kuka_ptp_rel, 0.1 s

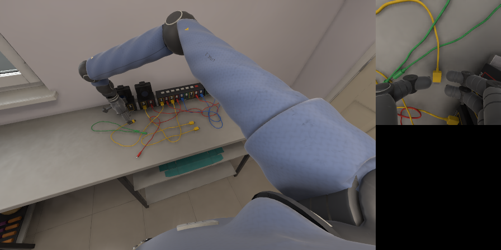R joints 97 -3 -117 71 -73 9 149, 851 125 40, 7 -14 -99, 97 26 3, 24, tips 0 -24 159, 15 23 160, -15 23 160. Torso joints 757. Base. Head -19 49. Camera 132 -27 710, 62 -21 -76, -32 -95 0

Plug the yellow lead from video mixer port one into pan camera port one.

PTP_REL {A1 -0.65, A2 -0.21, A3 -0.16, A4 -0.39, A5 0.28, A6 -0.43, A7 -0.04}
GRIP(24.2)
